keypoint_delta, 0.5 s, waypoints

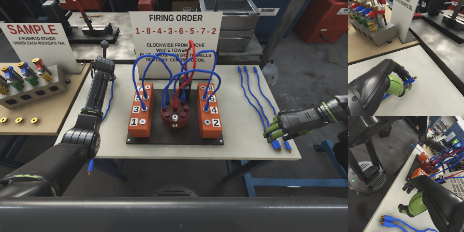R 353 455 203, 0 100 0, -100 0 -1, 40, tips 15 19 124, 24 75 126, 6 75 125, -10 40 66, -21 39 60. L -329 535 583, 20 82 53, 98 -17 -11, 9, tips 15 -34 124, 23 -58 126, 5 -58 125, -10 -43 56, -22 -41 51. Base. Head 0 57. Camera 1428, 0 84 54, 100 0 0

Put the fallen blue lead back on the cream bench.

R500500500504500500495500500t500499500i500500500m500500500r500500499l500500500 L505499517481508493499504489t501477491i498515495m500508496r500500500l500500500 B500500500
